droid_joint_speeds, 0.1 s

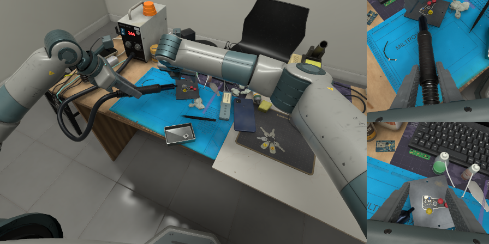R joints 77 -2 -86 76 -139 87 84, 739 120 807, 57 -6 -82, -10 -99 0, 72. L joints 35 52 -25 120 -110 84 -2, 592 275 841, 37 -40 -84, -73 -68 0, 34. Torso joints 606. Camera 130 16 1322, 59 11 -80, 18 -98 0

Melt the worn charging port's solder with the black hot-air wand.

[0.01, -0.01, 0.00, -0.03, 0.01, -0.01, -0.01, 0.44, 0.02, -0.01, 0.00, 0.00, 0.01, 0.02, 0.01, 1.00, 0.000]
